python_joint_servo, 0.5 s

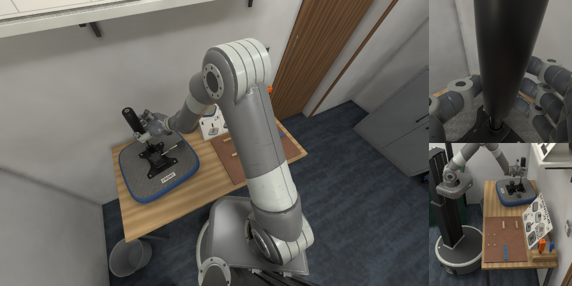R joints -33 37 9 115 109 50 -81, 458 564 304, 11 90 -42, 99 -11 1, 42, tips 0 -33 176, 30 31 178, 0 33 178, -30 28 178. Torso joints 857. Base. Head 5 57. Camera 10 164 932, 54 5 -84, 9 -100 0
arm.servo_j([-0.572, 0.647, 0.160, 2.010, 1.901, 0.867, -1.421])
arm.gripper.move(0.042)
arm.move_thumb(0.000, -0.033, 0.176)
arm.move_index(0.030, 0.031, 0.178)
arm.move_middle(0.000, 0.033, 0.178)
arm.move_ring(-0.030, 0.028, 0.178)
torso.move(0.857)
base.move(0.000, 0.000, 0.000)
head.move(0.088, 1.003)

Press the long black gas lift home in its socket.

arm.servo_j([-0.576, 0.711, 0.152, 2.004, 1.933, 0.908, -1.504])
arm.gripper.move(0.028)
arm.move_thumb(0.000, -0.005, 0.166)
arm.move_index(0.030, 0.014, 0.174)
arm.move_middle(0.000, 0.017, 0.174)
arm.move_ring(-0.030, 0.011, 0.172)
